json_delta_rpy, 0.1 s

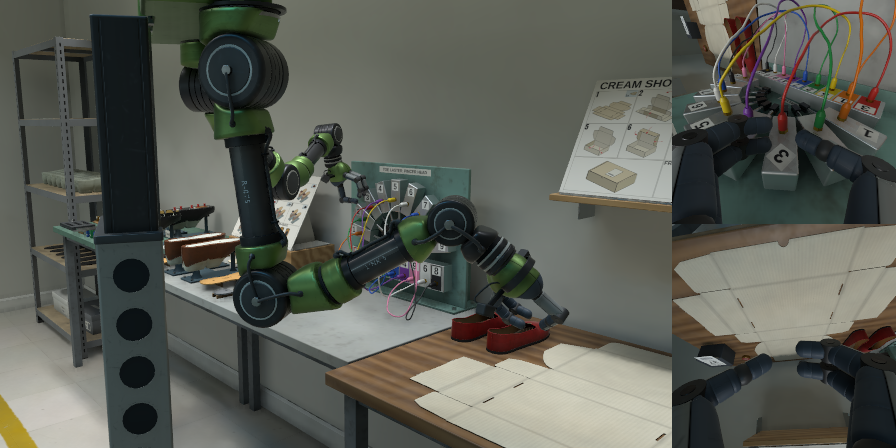R 517 -439 224, 55 20 -81, -35 94 0, 23, tips 0 -20 130, 12 20 130, -12 20 130. L 585 596 303, 46 -52 -72, -23 71 -66, 22, tips 0 20 129, 12 -19 130, -12 -19 131. Base. Camera -95 -1270 564, 30 94 -17, 95 -31 -1

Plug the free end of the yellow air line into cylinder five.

{"right": {"position": {"x": -0.2, "y": 0.3, "z": 0.2}}, "left": {"position": {"x": -21.2, "y": -1.0, "z": -3.9}, "rotation": {"roll": 0.6, "pitch": -1.9, "yaw": 0.0}}}
